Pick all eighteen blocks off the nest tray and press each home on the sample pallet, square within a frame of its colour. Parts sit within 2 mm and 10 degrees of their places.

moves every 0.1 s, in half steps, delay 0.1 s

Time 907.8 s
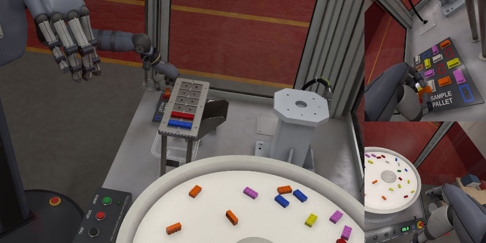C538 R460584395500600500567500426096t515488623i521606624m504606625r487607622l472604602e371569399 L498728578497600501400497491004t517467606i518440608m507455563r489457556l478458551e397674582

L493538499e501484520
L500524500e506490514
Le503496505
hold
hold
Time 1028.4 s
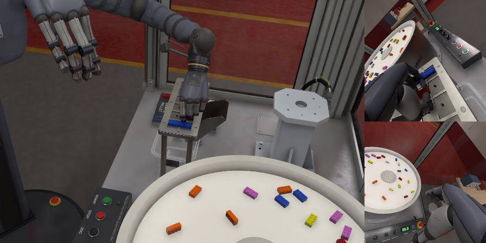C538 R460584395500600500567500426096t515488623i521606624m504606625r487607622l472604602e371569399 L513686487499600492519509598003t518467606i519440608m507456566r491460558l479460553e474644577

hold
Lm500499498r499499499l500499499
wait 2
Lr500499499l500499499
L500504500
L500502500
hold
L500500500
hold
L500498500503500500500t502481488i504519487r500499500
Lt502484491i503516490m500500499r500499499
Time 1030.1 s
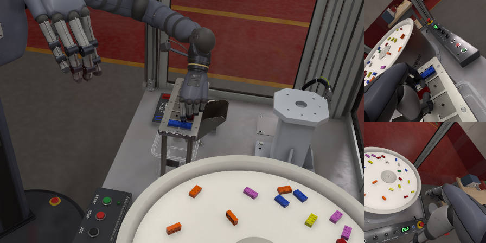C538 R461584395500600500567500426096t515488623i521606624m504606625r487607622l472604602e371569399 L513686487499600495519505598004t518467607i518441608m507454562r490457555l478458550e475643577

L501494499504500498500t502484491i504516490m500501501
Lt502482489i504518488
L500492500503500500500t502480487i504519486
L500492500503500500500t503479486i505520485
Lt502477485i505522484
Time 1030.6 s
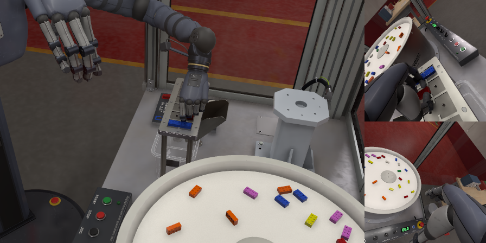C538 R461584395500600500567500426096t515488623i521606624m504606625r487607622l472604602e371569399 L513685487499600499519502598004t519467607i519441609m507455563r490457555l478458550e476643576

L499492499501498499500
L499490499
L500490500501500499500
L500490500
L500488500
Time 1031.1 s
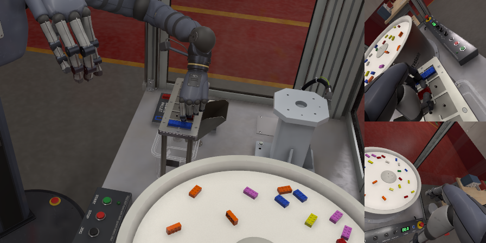C538 R461584395500600500567500426096t515488623i521606624m504606625r487607622l472604602e371569399 L513685487500600500519500598003t518467608i518441609m507455563r490457555l478458550e476642575

hold
L499486499500500500500
L500484497
L503482497501500501500
hold
L497492500497498497500
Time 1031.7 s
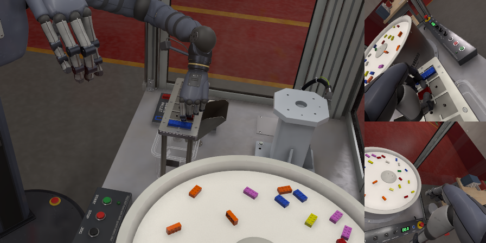C538 R461584395500600500567500426096t515488623i521606624m504606625r487607622l472604602e371569399 L513685487499600501519499598003t518467608i518441610m507455563r490457555l478458550e477642575

L492500503494498497500
L497492500499500499500
L503484497503500503500
L499492499500500500500
L493500502
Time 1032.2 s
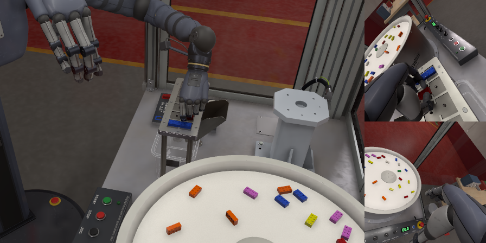C538 R461584395500600500567500426096t515488623i521606624m504606625r487607622l472604602e371569399 L513685487499600501519499598003t518467608i518441610m507455563r490457555l478458550e477642575

L497490500
L503482497503500503500
L499490499500500500500
L493500502
L497490500
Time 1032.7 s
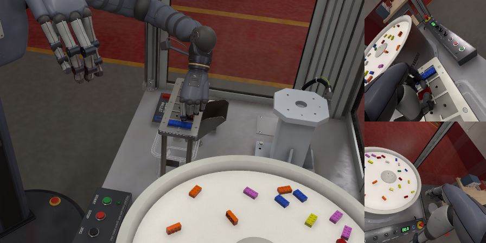C538 R461584395500600500567500426096t515488623i521606624m504606625r487607622l472604602e371569399 L513685487499600501519499598003t518467608i518442610m507455563r490457555l478458550e477642575

L503480497503500503500
L499490499500500500500
L493500502496500496500
L497490500499500499500
L503480497506500503500
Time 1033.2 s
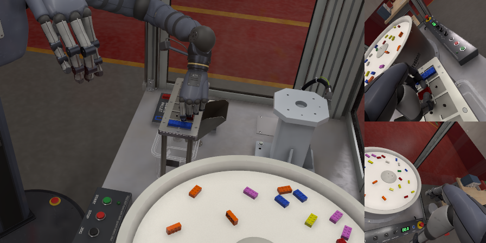C538 R461584395500600500567500426096t515488623i521606624m504606625r487607622l472604602e371569399 L513685487500600499519500598003t518467608i518441610m507455563r490457555l478458550e476642576

L499488499501500501500
L493498502494500497500e495490517
L497488500497500497500
L503478497504500501500
L499488499501500501500
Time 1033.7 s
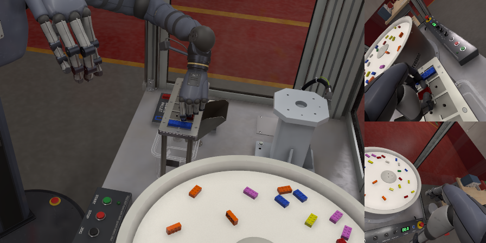C538 R461584395500600500567500426096t515488623i521606624m504606625r487607622l472604602e371569399 L513685487500600500519500598003t518467608i518441610m507455563r490457555l478458550e477641576

L493498502494498497500
L497488500499498499500
L503478497504500501500
L499488499500500500500
L493498502494500497500
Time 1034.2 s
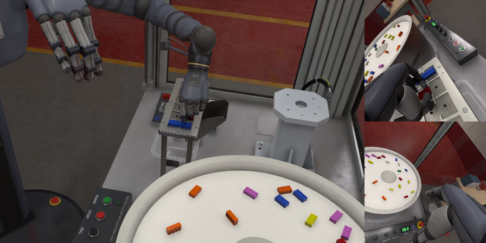C538 R461584395500600500567500426096t515488623i521606624m504606625r487607622l472604602e371569399 L513685487499600502519498598003t518467609i518442610m507455563r490457555l478458550e477641575

L497488500499500499500
L503478497504500501500
L499488499501500499500
L493498502496500496500
L497488500499500499500
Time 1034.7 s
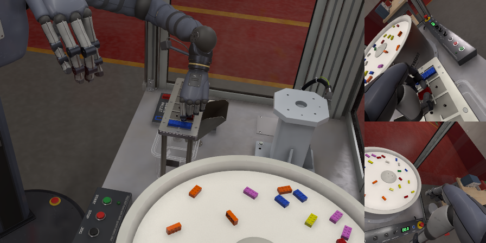C538 R461584395500600500567500426096t515488623i521606624m504606625r487607622l472604602e371569399 L513685487499600501519499598003t518467609i518442610m507455563r490457555l478458550e477641575

L503478497504500501500
L499488499500500500500
L493500502494498497500
L497488500499498499500
L503476497506500503500
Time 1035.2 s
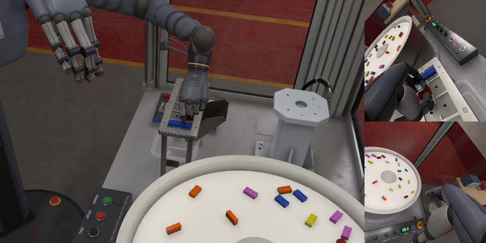C538 R461584395500600500567500426096t515488623i521606624m504606625r487607622l472604602e371569399 L513685487500600499519501598003t518467608i518442610m507455563r490457555l478458550e477641576

L503482497
L500488500497500497500
hold
L500490500
hold
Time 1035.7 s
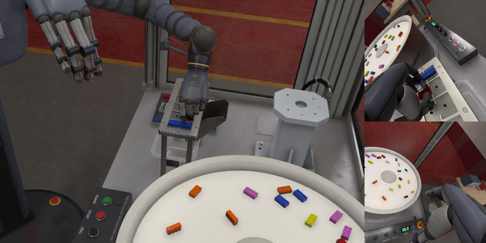C538 R461584395500600500567500426096t515488623i521606624m504606625r487607622l472604602e371569399 L513685487500600501519499598003t518467609i518442610m507455563r490457555l478458550e477641575

hold
L496498502497500500500
L492502503496500499500
L497490500501500501500
L503480497506500503500
L499490499501500499500
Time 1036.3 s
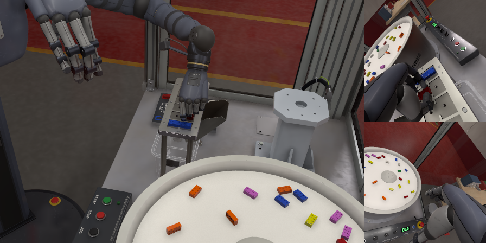C538 R461584395500600500567500426096t515488623i521606624m504606625r487607622l472604602e371569399 L513685487499600500519500598003t518467608i518441610m507455563r490457555l478458550e477641576

L493500502496498496500
L497490500499500499500
L503480497506500503500
L499490499501500501500
L493500502494500497500
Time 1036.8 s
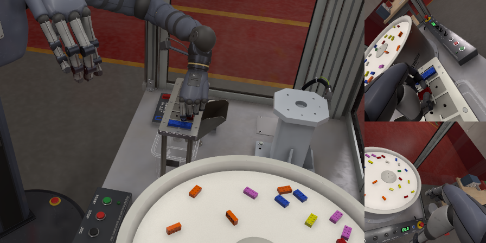C538 R461584395500600500567500426096t515488623i521606624m504606625r487607622l472604602e371569399 L513685487499600502519498598003t518467609i518442610m507455563r490457555l478458550e477641575

L497490500499500499500
L503480497504500501500
L499490499500500500500
L493500502494500497500
L497490500499500499500
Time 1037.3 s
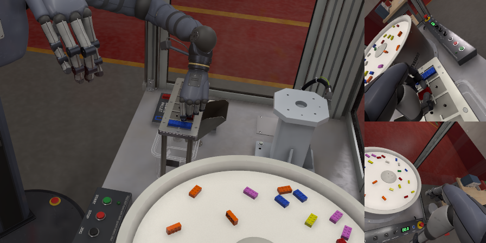C538 R461584395500600500567500426096t515488623i521606624m504606625r487607622l472604602e371569399 L513685487499600501519499598003t518467609i518442610m507455563r490457555l478458550e477641575

L503480497506500503500
L499490499501500501500
L493500502496498496500
L497490500499498499500
L503480497504500501500
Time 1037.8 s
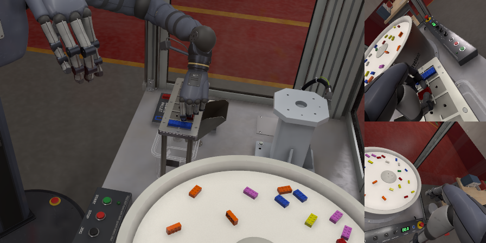C538 R461584395500600500567500426096t515488623i521606624m504606625r487607622l472604602e371569399 L513685487500600500519500598003t518467608i518441610m507455563r490457555l478458550e477641576

L499490499500500500500e504490501
L493500502494500497500
L497490500499500499500
L503480497504500501500
L499490499501500501500
